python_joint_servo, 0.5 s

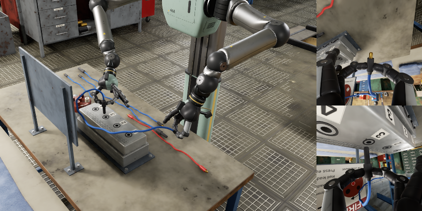R joints 77 25 -114 92 0 -25 2, 653 72 1048, 61 59 -53, -68 73 2, 13, tips 0 -19 129, 23 103 128, 0 12 132, -23 103 128. L joints 95 74 -106 90 -54 6 -12, 593 469 1095, 38 -19 -91, 48 87 1, 8, tips 0 16 128, 23 -77 145, 0 -10 131, -23 -78 145. Torso joints 918. Base. Camera 1306 1122 1838, -58 -61 -54, -75 66 5
right.servo_j([1.351, 0.436, -1.991, 1.605, -0.005, -0.442, 0.039])
right.gripper.move(0.013)
right.move_thumb(0.000, -0.019, 0.129)
right.move_index(0.023, 0.103, 0.128)
right.move_middle(0.000, 0.012, 0.132)
right.move_ring(-0.023, 0.103, 0.128)
left.servo_j([1.651, 1.292, -1.848, 1.564, -0.939, 0.104, -0.211])
left.gripper.move(0.008)
left.move_thumb(0.000, 0.016, 0.128)
left.move_index(0.023, -0.077, 0.145)
left.move_middle(0.000, -0.010, 0.131)
left.move_ring(-0.023, -0.078, 0.145)
torso.move(0.918)
base.move(0.000, 0.000, 0.000)

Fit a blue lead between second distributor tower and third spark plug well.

right.servo_j([1.333, 0.426, -2.022, 1.585, 0.085, -0.438, 0.002])
right.gripper.move(0.000)
right.move_thumb(0.000, -0.007, 0.123)
right.move_index(0.023, 0.103, 0.129)
right.move_middle(0.000, -0.006, 0.120)
left.servo_j([1.648, 1.292, -1.849, 1.561, -0.935, 0.105, -0.214])
left.gripper.move(0.000)
left.move_thumb(0.000, 0.008, 0.123)
left.move_index(0.023, -0.077, 0.146)
left.move_middle(0.000, 0.004, 0.123)
left.move_ring(-0.023, -0.079, 0.145)
torso.move(0.920)
